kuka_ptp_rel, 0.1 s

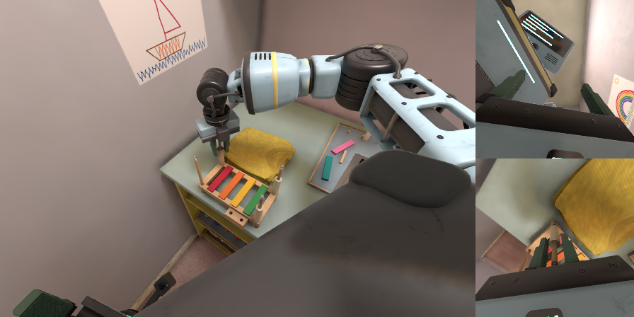R joints 113 36 -100 91 -90 80 59, 538 -195 110, 0 0 -100, -8 -100 0, 27. L joints 1 6 -28 126 164 -72 26, 225 92 306, 0 -20 98, 77 63 13, 110. Torso joints 442. Base. Head -30 50. Camera 161 -39 550, 56 -32 -77, -50 -87 0

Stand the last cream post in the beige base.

R: PTP_REL {A1 2.12, A2 0.19, A3 0.93, A4 0.20, A5 1.84, A6 2.23, A7 -0.17}
L: PTP_REL {A1 -0.05, A2 0.00, A3 0.02, A4 -0.23, A5 0.05, A6 -0.15, A7 -0.04}
SET_torso({t1 0.9})
